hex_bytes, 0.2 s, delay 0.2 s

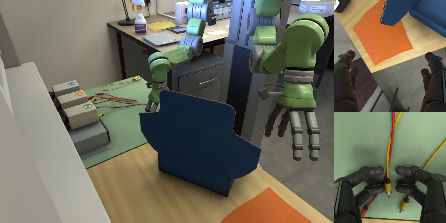R -48 617 896, -3 100 3, 77 1 63, 18, tips 19 -17 131, 18 17 131, -18 17 130, -18 -17 131. L 291 400 451, -4 94 -34, -3 34 94, 126, tips 18 74 147, 18 -74 147, -18 -74 147, -18 74 147. Base. Camera 619, -1 55 83, 100 2 0

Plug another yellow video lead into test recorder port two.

8008378068037C474BDAD800800800800800800800800800800800800800800800800800800000800800800800800800800800800800800800800800800
